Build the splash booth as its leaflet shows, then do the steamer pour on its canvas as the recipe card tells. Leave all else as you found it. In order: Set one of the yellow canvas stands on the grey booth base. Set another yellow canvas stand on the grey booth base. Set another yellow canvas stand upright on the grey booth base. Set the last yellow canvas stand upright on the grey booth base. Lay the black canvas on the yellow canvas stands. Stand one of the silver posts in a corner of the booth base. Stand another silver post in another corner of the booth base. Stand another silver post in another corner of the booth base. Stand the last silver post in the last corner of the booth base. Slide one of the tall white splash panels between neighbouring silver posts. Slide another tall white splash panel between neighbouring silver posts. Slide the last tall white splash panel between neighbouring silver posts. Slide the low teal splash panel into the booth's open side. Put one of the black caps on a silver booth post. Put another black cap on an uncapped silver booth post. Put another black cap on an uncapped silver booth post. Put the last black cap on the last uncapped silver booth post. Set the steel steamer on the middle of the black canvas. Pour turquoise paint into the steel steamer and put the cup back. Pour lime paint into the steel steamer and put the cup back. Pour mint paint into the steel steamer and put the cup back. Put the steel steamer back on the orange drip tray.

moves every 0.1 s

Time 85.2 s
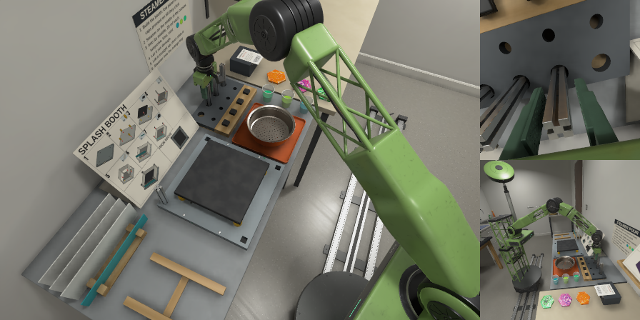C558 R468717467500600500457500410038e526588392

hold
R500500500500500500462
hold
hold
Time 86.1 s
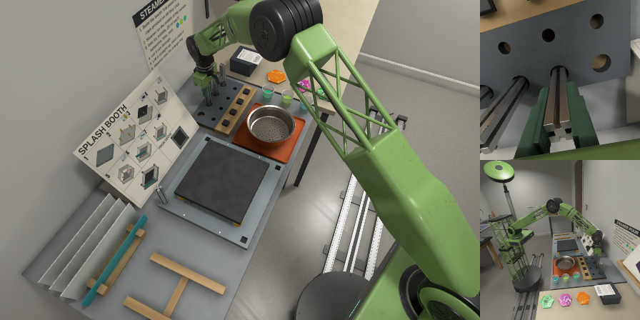C558 R468717467500600500457500410019e526588392

R500491500
R500480500
R501468500
R501461498500501500500
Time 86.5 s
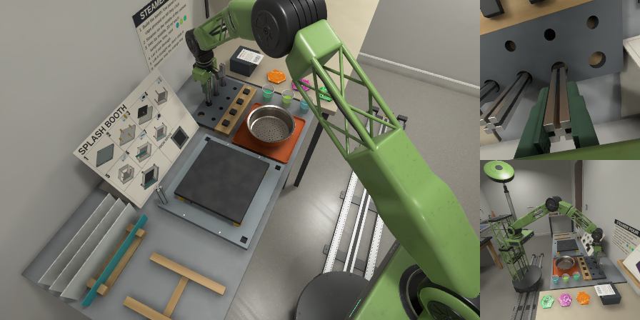C558 R468712467500600500457500410019e527583390

R501454488500505500500
R502454473500511500500
R503469455500518499500
R504486443499523499500
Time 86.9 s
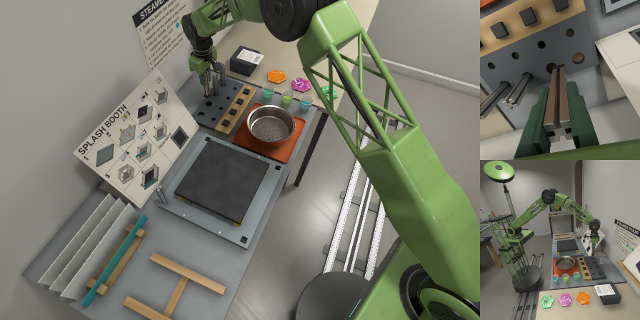C558 R469693456500600501443501418019e530566381

R504497437499525500500
R505499435500526500500
R505499435500527500500
R504500435499527500500
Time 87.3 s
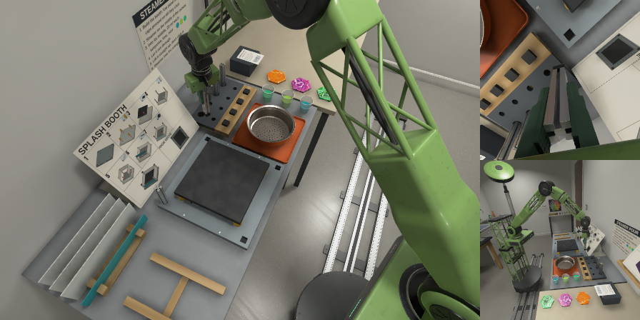C558 R471692429500600501416501445019e529551366

R505500435499526500500
R505500436499526499500
R504500441499524499500
R503499449499521500500
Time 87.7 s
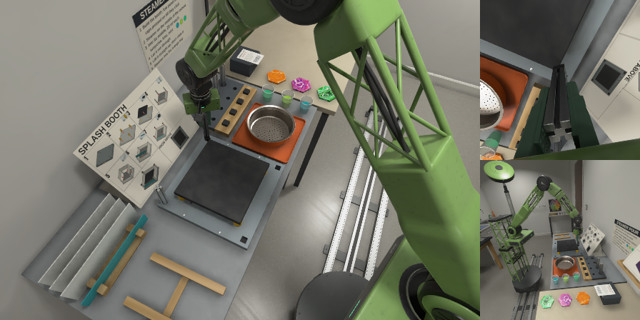C558 R472692405500600501403500476019e528541352

R503500462499515500500
R502500475500510500500
R501501488500505500500
hold
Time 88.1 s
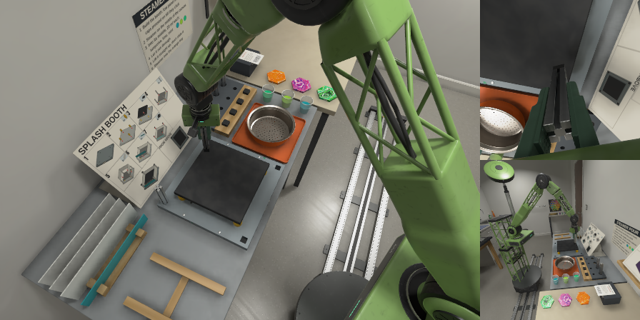C558 R473692390500600501400500497019e527537345

hold
hold
hold
B501498503
B502493509
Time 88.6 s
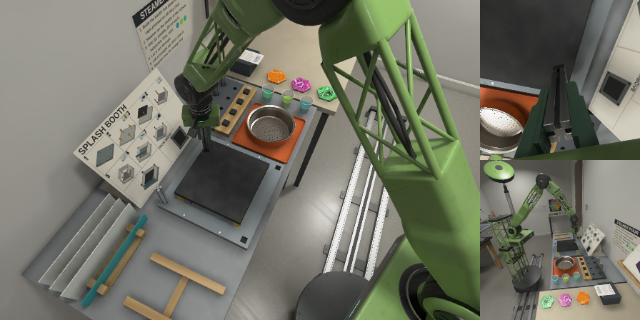C558 R473692390500600500400500496019e527537345

B504487516
R500499500 B506481522
B507475528
B508469534
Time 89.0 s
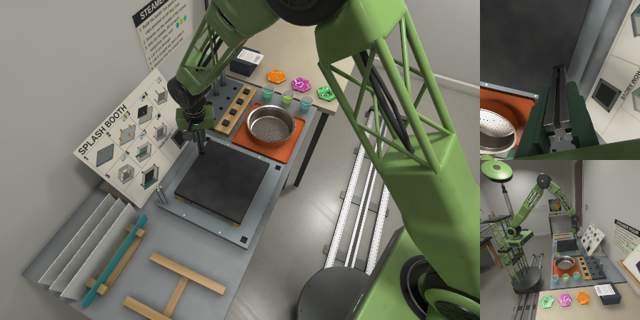C558 R468692387500600500400500490019e525537345

B510464540
B510459545
B509453550
B508448554
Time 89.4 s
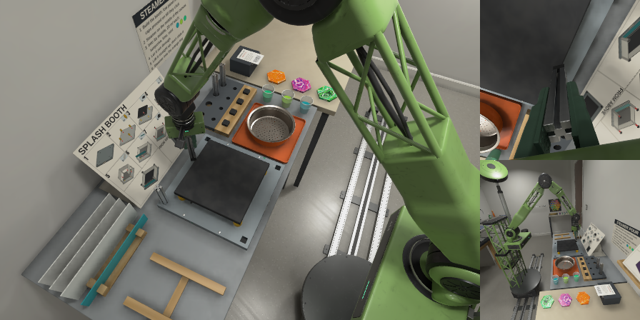C558 R462692381500600500402500479019e523537346

B506443558
B505439561
B503435564
B499432567
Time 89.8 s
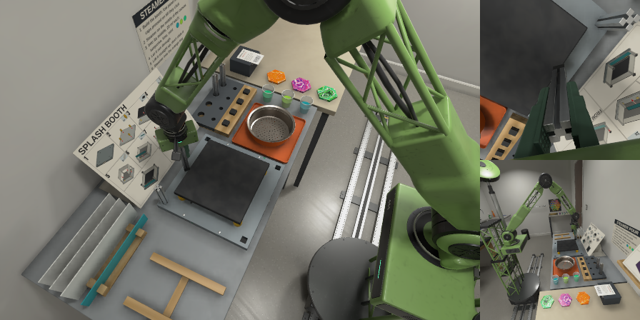C558 R457692369500600500408500460019e524537347

B495430569
B492429570
B488429569
B484430569
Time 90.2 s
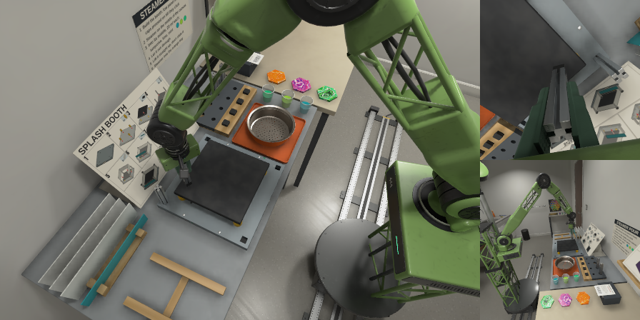C558 R461692354500600500418500442019e531537346

B481432569
B479435568
B476438565
B474442563
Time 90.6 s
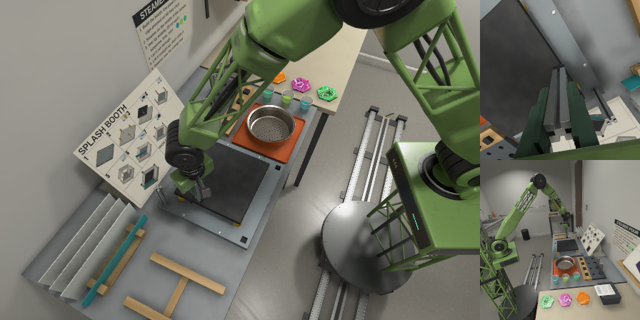C558 R473692339500600501432500427019e543537345

B473447560
B473453556
B474458552
B475463547
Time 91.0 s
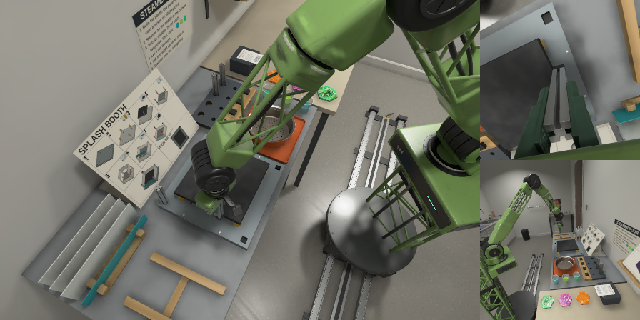C558 R489692326500600500445500416019e557537344

B476469542
B479474536
B482479531
B485484525
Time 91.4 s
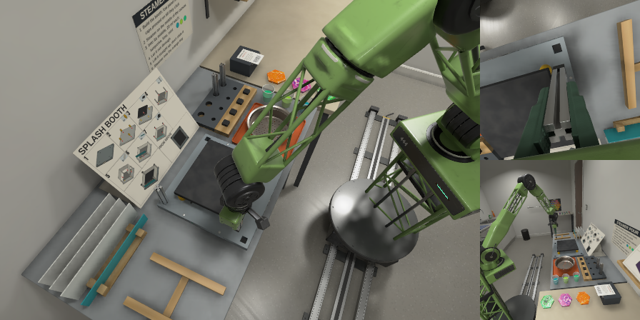C558 R503692317500600500455500411019e568537342

B489488519
B493492512
B496496505
hold
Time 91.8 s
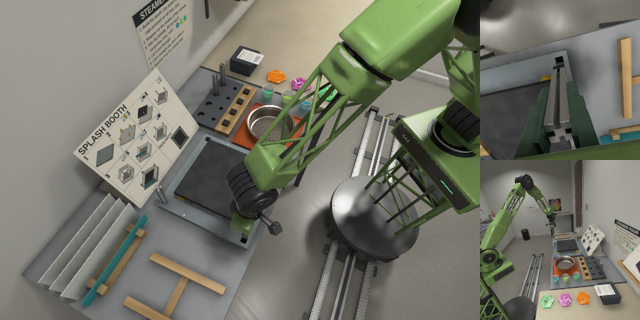C558 R508692314500600500458500409019e573537342

hold
hold
hold
R500509501
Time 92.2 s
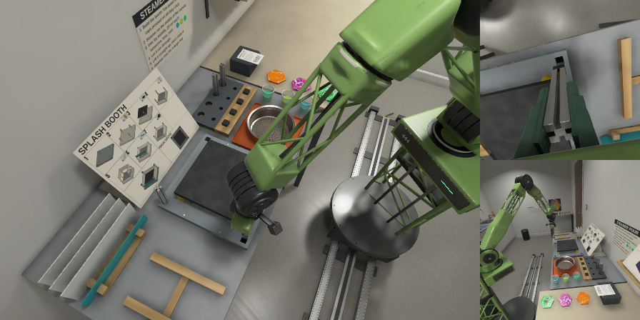C558 R508692314500600500458500409019e573537342

R499519501
R498528501
R498531501
R498531501500501500500
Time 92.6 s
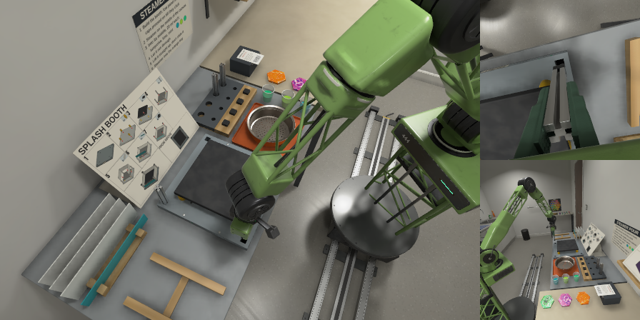C558 R507702314500600500458500409019e567543340

R498529501
R499521501
R500514501
R500511500
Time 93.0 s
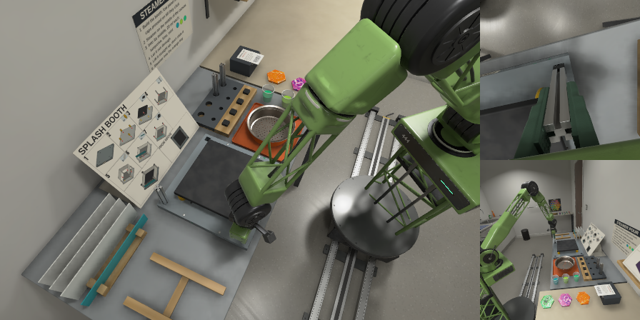C558 R507712315500600500458500409019e562550338

R500512500
R500513500
R500512500
R500507500
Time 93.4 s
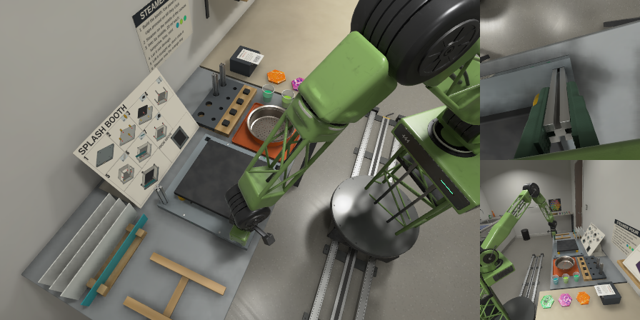C558 R507717315500600500458500409019e559553337

hold
hold
R500501500
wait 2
R500501500500500500515
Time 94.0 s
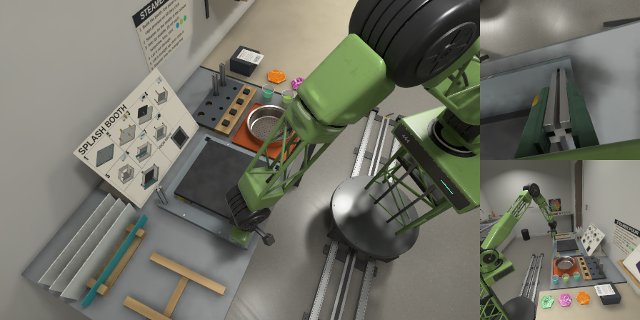C558 R507718315500600500458500409019e559554337

hold
hold
hold
hold
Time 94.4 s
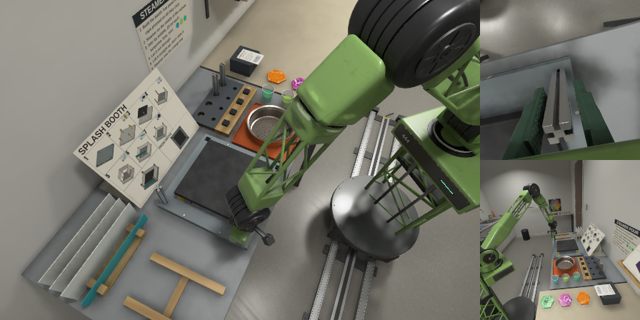C558 R507718315500600500458500409034e559554337

hold
hold
hold
R500491500
R500481500
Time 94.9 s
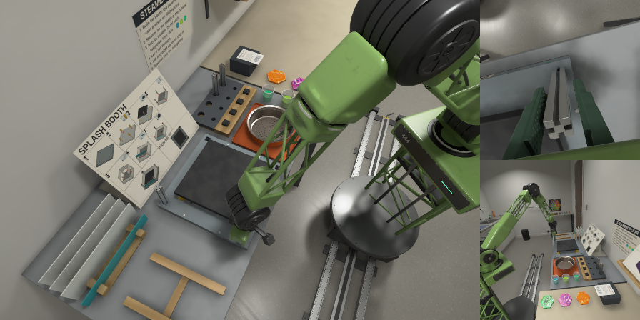C558 R507716315500600500458500409034e559553337

R500468500
R499460501500500500504
R493454506500499500500
R485454514500497500500
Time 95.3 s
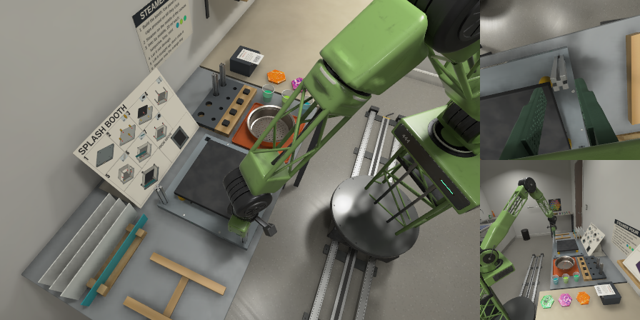C558 R505698316500600500459500409038e567543341

R473465526500495500500
R463478536500493500500
R457490541500491499500
R456496543500491499500
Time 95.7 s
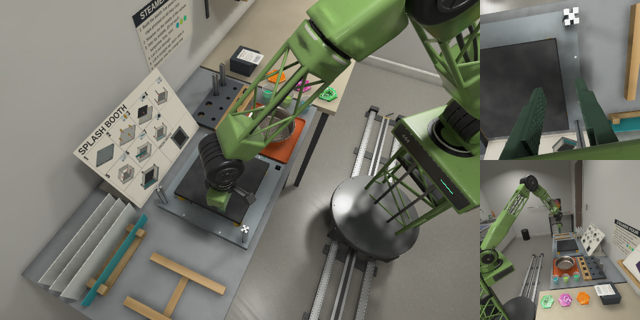C558 R489690332500600500469500405038e565540353

R455500543500491500500
R455502543500491501500
R456504543500491501500
R457505542500492500500
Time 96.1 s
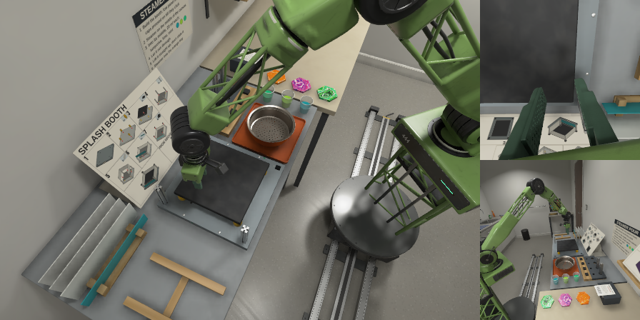C558 R471690351500600500482500402038e555547365

R460507538500493500500
R465507532500493501500
R475505524501495501500
R484504517501497500500
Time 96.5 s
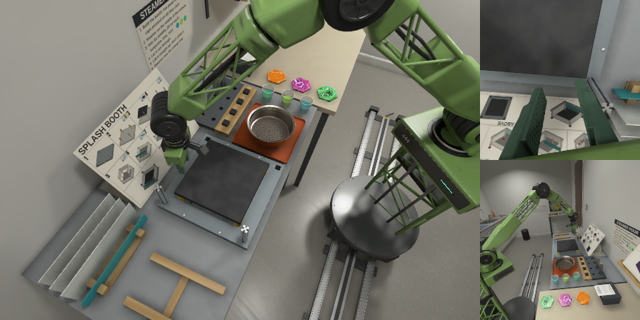C558 R458693363500600500490500400038e547556374

R492503508
hold
R500499499500500501500
hold
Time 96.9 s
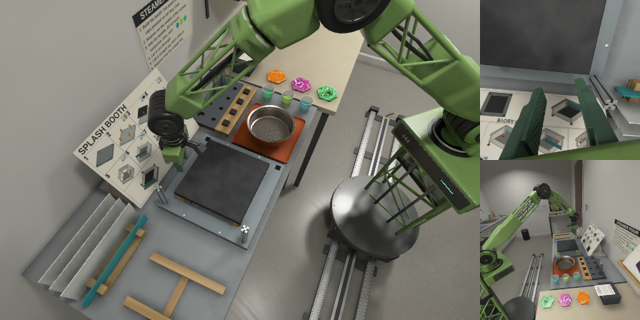C558 R456693364500600500492500400038e546558375

hold
B500500499
B495495490
B487487475
B477477458
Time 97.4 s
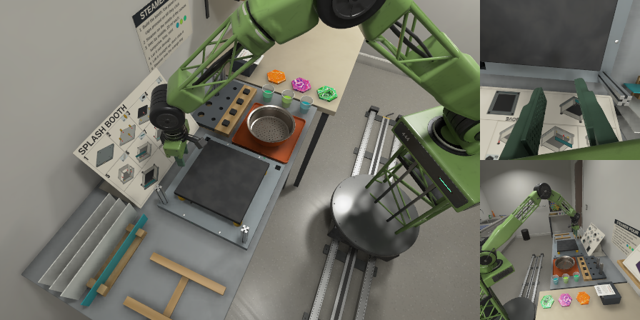C558 R456694370500600500490500401038e546558383

B470469444
B467464435
B468461432
B472461436
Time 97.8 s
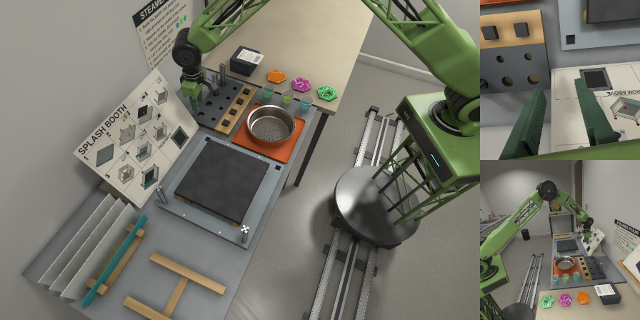C558 R463693429500600500473500404038e555557429

B478465445
B484473458
B491484475
hold
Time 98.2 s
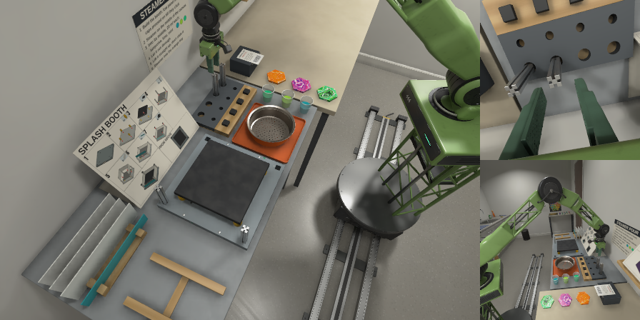C558 R476693483500600499458499409038e564557462

hold
hold
hold
hold
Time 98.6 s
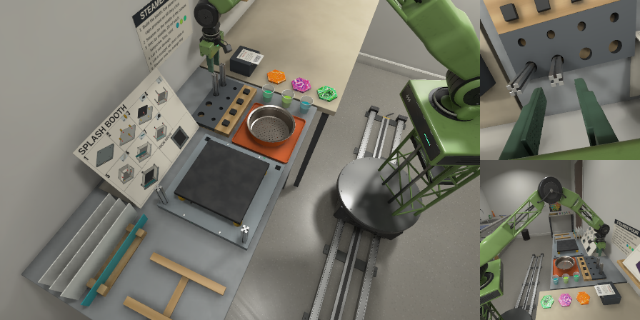C558 R475693482500600500458500409038e563557462

hold
R500507501
R500515501
R500523502
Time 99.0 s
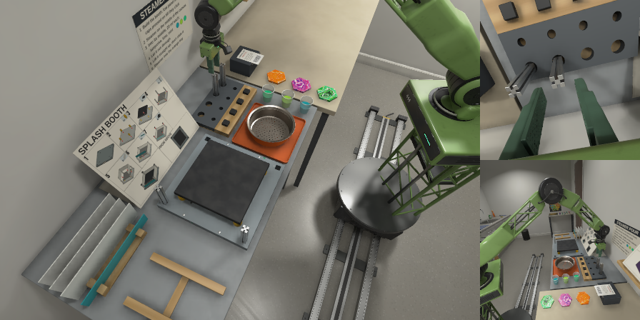C558 R475696482500600500458500409038e562559462

R501527502500501500500
R500530502
R500530502500501500500
R500527502
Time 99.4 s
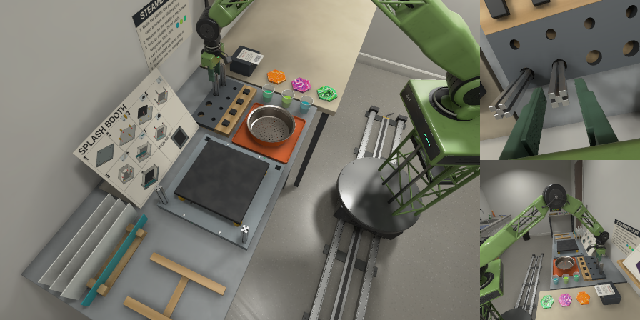C558 R476707483500600500457500410038e558566464

R500522501
R501517500
R500514500
R500507500
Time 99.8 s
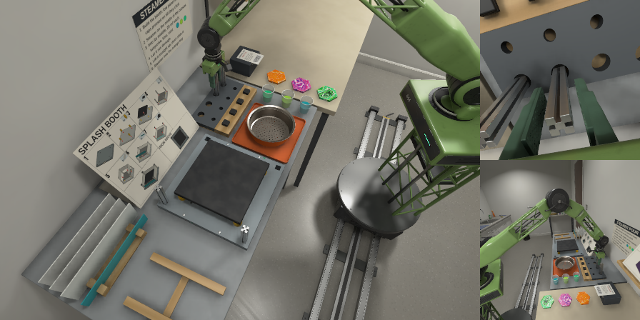C558 R476716483500600500457500410038e555571465

R500502500
hold
R500500500500500500462
hold
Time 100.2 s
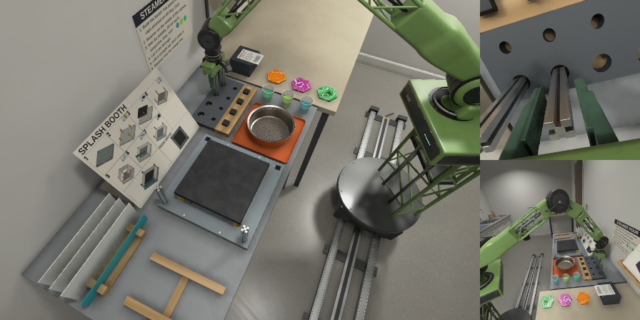C558 R476717483500600500457500410036e555571465

hold
hold
hold
hold
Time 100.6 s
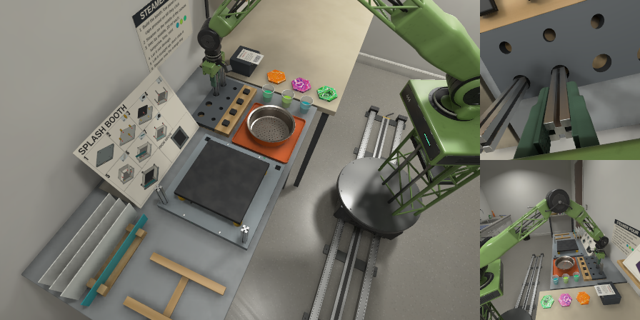C558 R476717483500600500457500410019e555571465

hold
hold
R500491500
R500481500
R501470500
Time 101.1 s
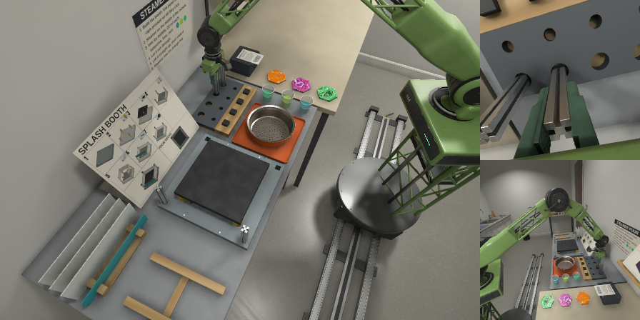C558 R476715483500600500457500410019e556569464

R500466495
R498473476
R496482455
R495493442
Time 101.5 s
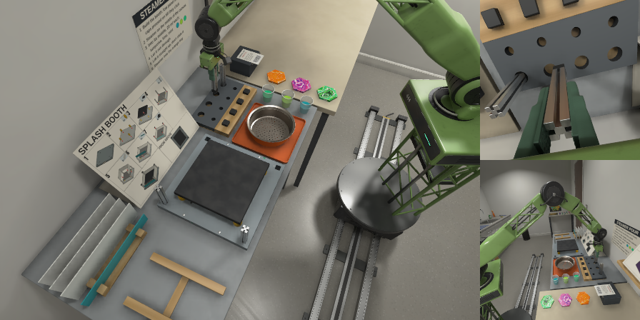C558 R475702474500600500457500410019e559562457

R496498439
R496501438
R495503438
R495506439
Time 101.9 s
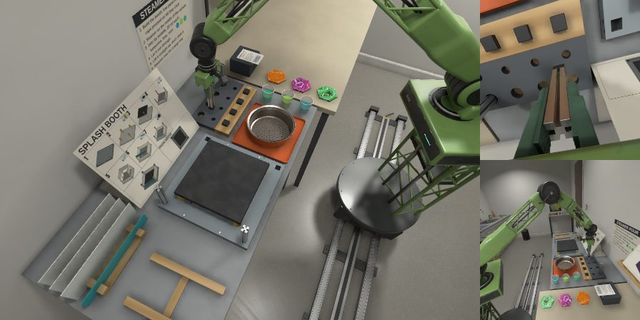C558 R473702447500600500457500410019e558561441

R496510440
R496512446
R497512454
R498511466
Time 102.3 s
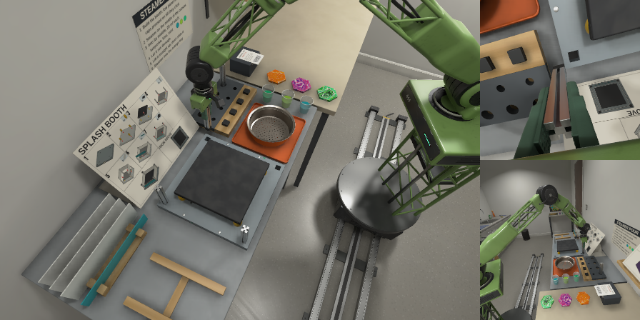C558 R471707424500600500457500410019e555564426

R499508478
R499503489
hold
hold
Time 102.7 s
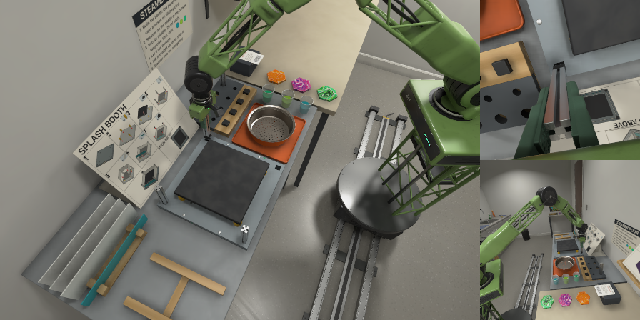C558 R470709418500600500457500410019e554566423

hold
R500504500
R500508500
R500510500
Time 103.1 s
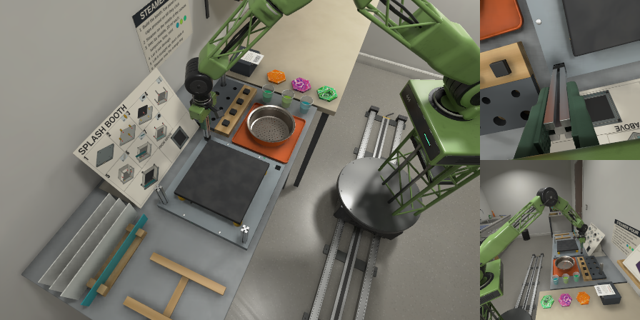C558 R470711418500600500457500410019e554567423

R500509501
R500510501
R500512500
R500512500
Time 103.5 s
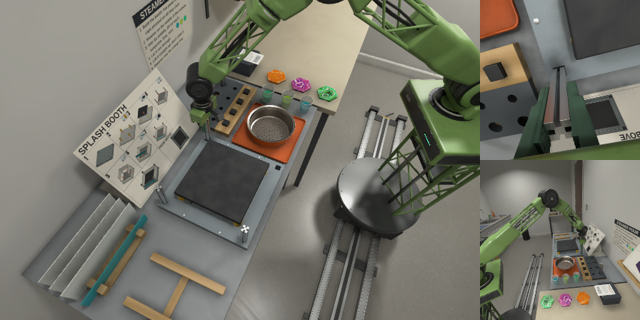C558 R470716418500600500457500410019e552570423

R500510500
R500506500
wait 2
R500500500
hold
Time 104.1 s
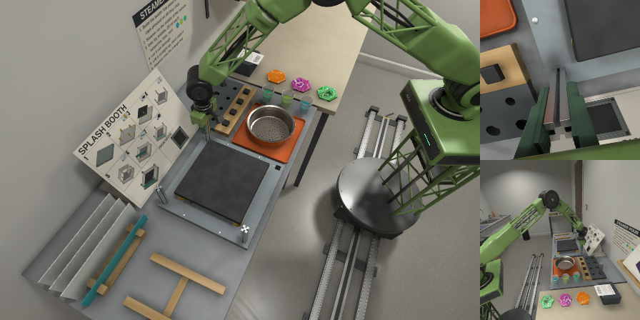C558 R470718418500600500457500410019e551572422

hold
hold
R500500500500500500515
hold
hold
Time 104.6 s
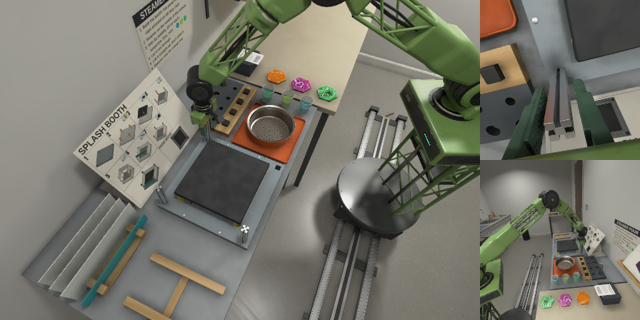C558 R470718418500600500457500410034e551572422

hold
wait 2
R500492500
R500482500
R500468500
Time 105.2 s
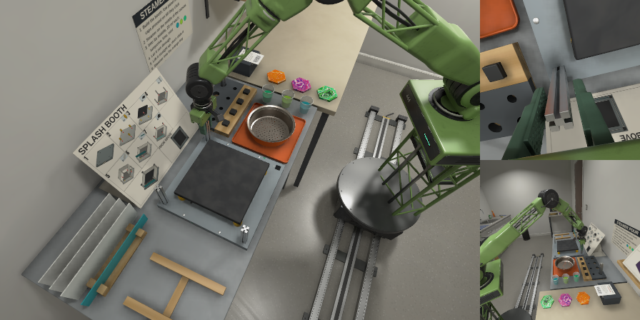C558 R470715418500600500457500410034e552569422

R500459500500500500504
R501452503
R502452509
R504467529
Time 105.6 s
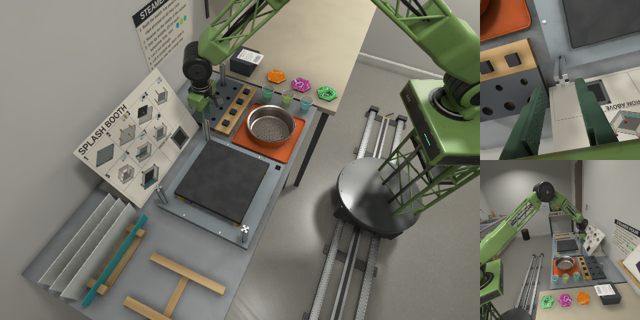C558 R471695420500600500457500410038e560558424

R507485549
R509496561
R509498562500499500500
R509500562
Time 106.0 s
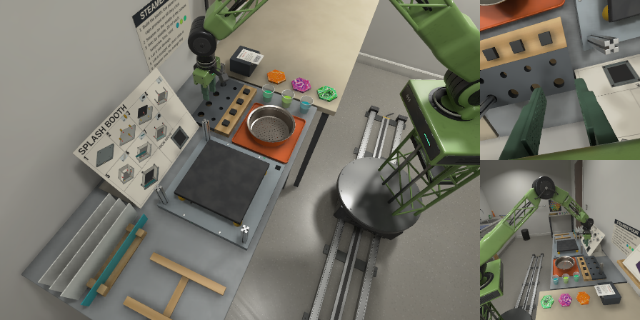C558 R474691443500600500457500409038e563553438

R509503562
R509504562
R509505561
R509507561
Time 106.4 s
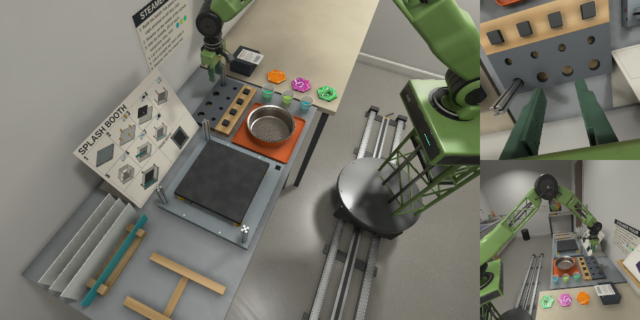C558 R478692469500600500458500409038e565553454

R509509560
R508511554500499500500
R507512546
R506509534
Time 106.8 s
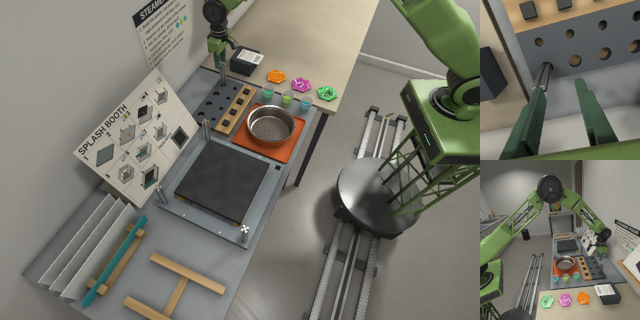C558 R482697493500600499459499409038e566557469

R504506523
R502503511
hold
hold
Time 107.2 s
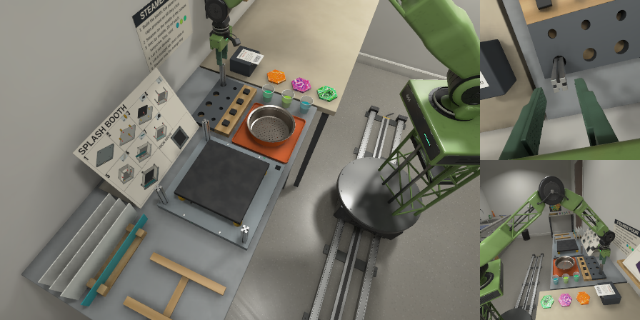C558 R483698499500600499459499409038e566558473

hold
R500508500
R500516500
R499525501500501500500
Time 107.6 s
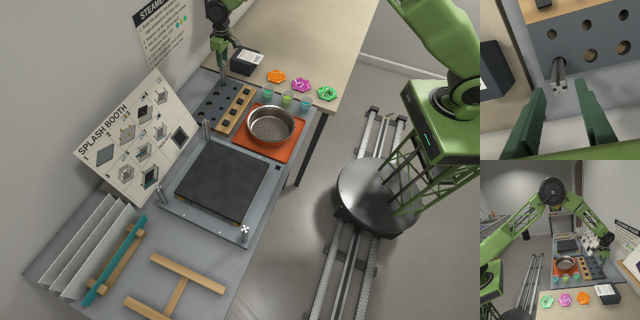C558 R483702499500600500459500409038e565560473

R500529501
R500528501500501500500
R500524501
R500519500
